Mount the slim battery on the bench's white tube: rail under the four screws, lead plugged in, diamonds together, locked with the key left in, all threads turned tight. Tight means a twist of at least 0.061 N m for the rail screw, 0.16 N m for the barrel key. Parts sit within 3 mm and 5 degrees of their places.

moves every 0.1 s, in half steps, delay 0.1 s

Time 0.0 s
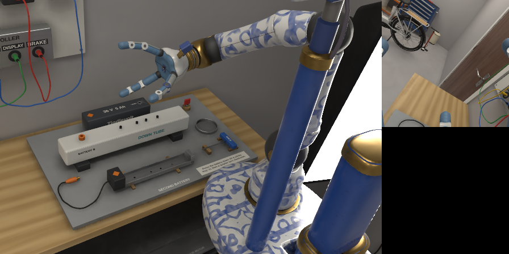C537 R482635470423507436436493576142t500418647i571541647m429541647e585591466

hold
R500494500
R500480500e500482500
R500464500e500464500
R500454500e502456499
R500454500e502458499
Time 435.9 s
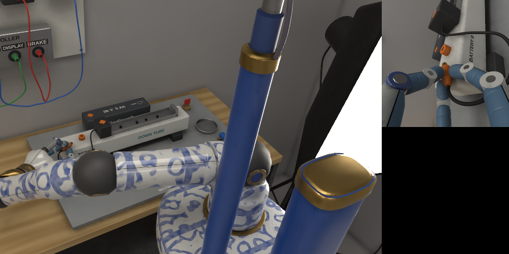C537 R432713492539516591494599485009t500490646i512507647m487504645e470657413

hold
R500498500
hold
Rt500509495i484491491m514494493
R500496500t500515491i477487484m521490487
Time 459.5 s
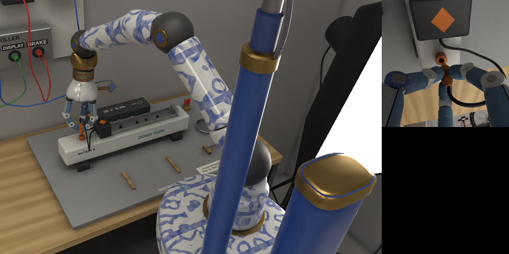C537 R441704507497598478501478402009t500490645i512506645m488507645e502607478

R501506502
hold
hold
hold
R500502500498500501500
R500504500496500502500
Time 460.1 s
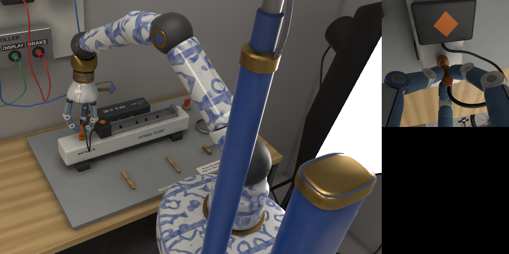C537 R441705508497598479501479402009t500490645i512506645m488507645e502608479

R500506500496500502500
R500508500
R500508500
R500510500
hold
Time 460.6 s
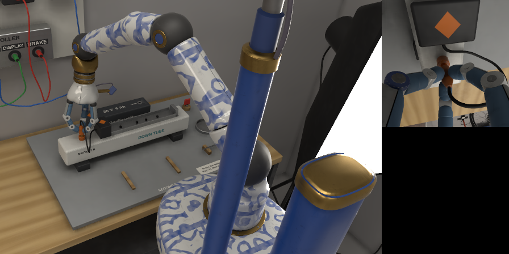C537 R441706508496597477501477403009t500490644i511506645m488507644e502608480

hold
R501510497t500515490i480488486m521489486
R501514497t500518489i477486484m524487484
Rt500518489i476486483m524487483
R502510499i476486482m524486483
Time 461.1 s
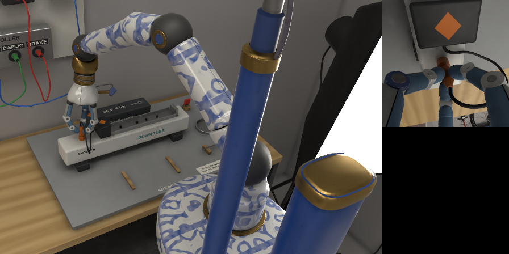C537 R441707508496597477501477403008t500491644i512506645m488508644e502609480

hold
hold
R500514500
R499516498
R499516498
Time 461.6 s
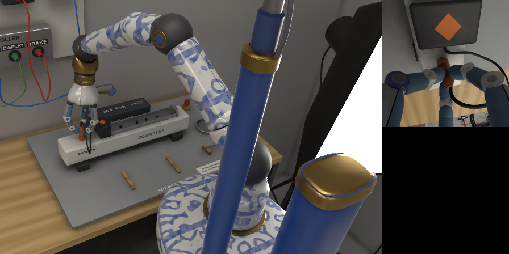C537 R441707508496597477501477403008t500491644i511506645m488508644e502609480

hold
hold
R500518500t500520487i471483476m528483478
R500522500t500521486i470482475m529482477
hold
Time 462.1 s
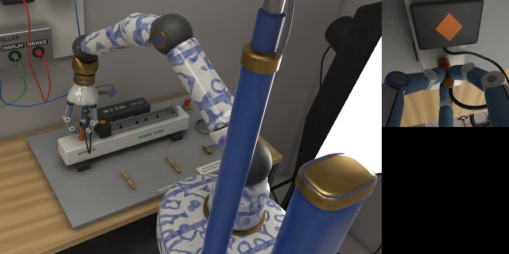C537 R441708508496597477501477403008t500491643i511507644m488508644e502609480

Ri470482475m529482477
hold
hold
R501522497
R501526497
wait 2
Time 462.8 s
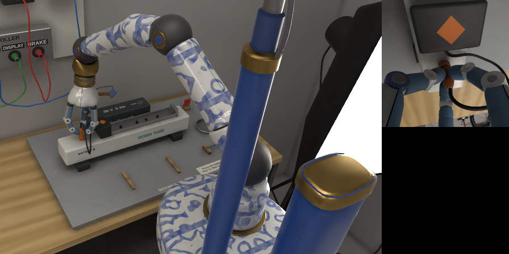C537 R441709508495597477501477403008t500491643i511506644m488508644e501610480

R499510498e494502494
R500500500t500516490i476486483m523486484e496498493
Rt500506497i491495495m509495496
Rt500500499i500501500m500501500
R500502500t500499500i500501500m499501500
Rt500499499i501501499
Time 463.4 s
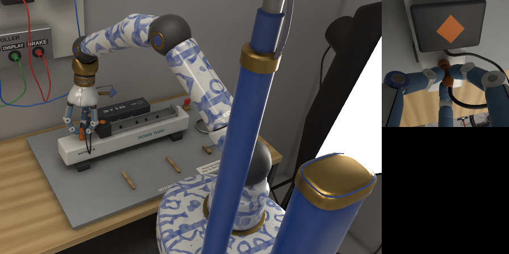C537 R441709508496597477501477403011t500489644i513507645m487509645e501609480

Rt500498499i501501499m499501499
Rt500494500i504502500m496502500
Rt500490502i505503501m493503501
Rt500492503i505503502m494502502
Rm497501502
Rt500498501
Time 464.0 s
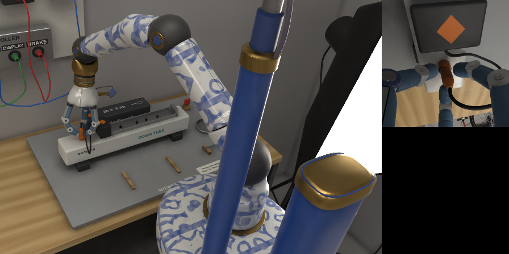C537 R441709508496597477501477403028t500479646i519511646m480512646e501609480

R500496500t500498501
R500494500
R500488500503500501500
R502484499504500500500t500497500i503502500m498501500
R501480497512500498500t500491500i508505500m493504500
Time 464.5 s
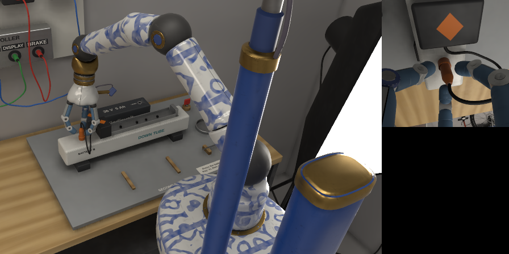C537 R441706508496598479501479402031t500476647i520511646m480512647e502608478

R499478498520500496500t500487500i512507500m488507500
R502474499525500495500t500484500i515509500m485509500
R508470502525500495500t500483500i516509500m484509500
R516464507516500496500t500483500i516509500m484509500
R521462513t500482500i516509500m484509500
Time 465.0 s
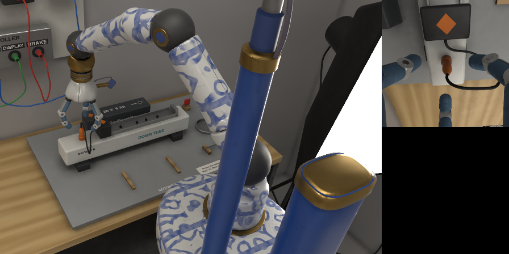C537 R443699509500600498500498400078t500453647i540523647m460523647e503600469

R521470513502500499500m488507500
R517478511i507504500
hold
hold
R500500500
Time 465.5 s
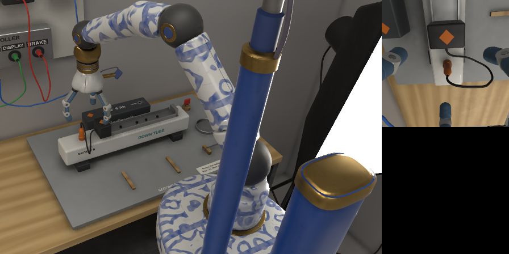C537 R446694511500600499500499400104t500440647i552530647m448530647e506598468

R500498500
hold
R501500502500506500500
R503500505500512500500
R506498511500524500500
R509498516500534500500
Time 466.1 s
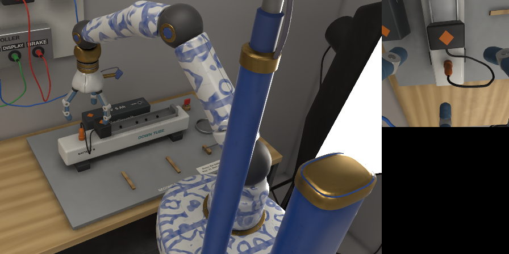C537 R446694512500600499493499400104t500440647i552530647m448530647e506598468

R511498519500544500500
R514496522500554500500
R515496524499558498500
R516496525501556497500e491506496
R515498524502556499500
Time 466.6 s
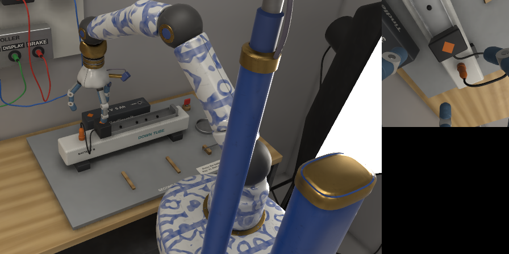C537 R450693518500600499448499414104t500440647i552530647m448530647e505599468

R514496522500556500500
R516496525500558500500
R515496526500558500500
R514496525500556500500
R515496524500556500500
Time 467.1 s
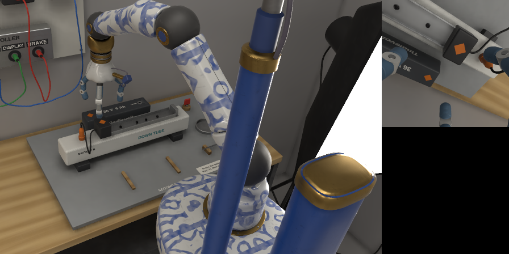C537 R453692524500600499414499450104t500440647i552530647m448530647e505600469

R515496524500558500500
R515496524500558500500
R515496524502556499500
R515496524502556499500e488508500
R514496525500558500500e487510501
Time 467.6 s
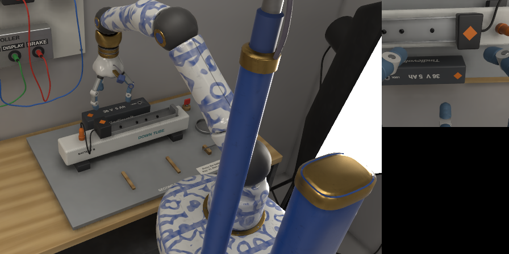C537 R458691531500600499400500508104t500440647i552530647m448530647e503601470

R514496525500558500500
R516498525500556500500
R515498524500556500500
R514496525500556500500
R512498525500554500500
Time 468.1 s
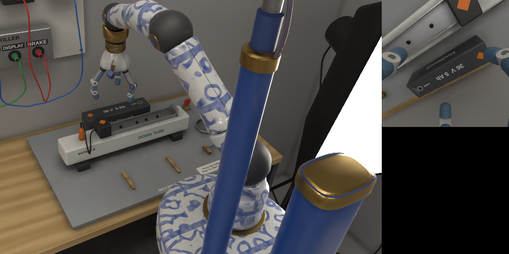C537 R462690538500600499419500559104t500440647i552530647m448530647e501604472

R508508532500546500500
R502518537500536500500
R493528545500526500500
R485536552500516500500
R482540551
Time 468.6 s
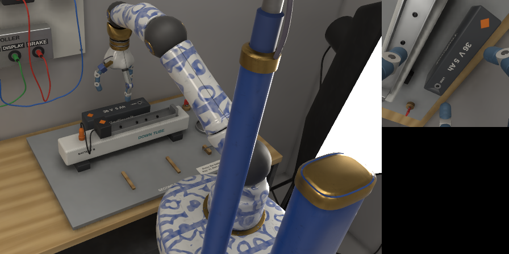C537 R462695548500600498446501584104t500440647i552530647m448530647e497614481

R485538543
R489526529
R492514518
R496506509
hold
